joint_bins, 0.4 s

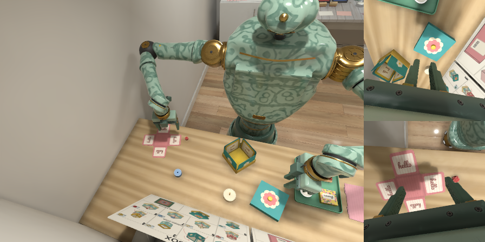R joints 53 93 -60 127 111 -95 48, 324 -421 78, -8 -3 -100, -29 96 0, 85. L joints 85 40 -71 105 122 -104 7, 488 118 162, 1 -30 -95, 100 0 1, 22. Torso joints 282. Base. Camera 804 -59 859, -54 -31 -78, -33 93 -14

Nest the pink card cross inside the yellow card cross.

123 142 123 111 127 147 103 198 128 128 128 128 128 128 128 51 128 128 128 128
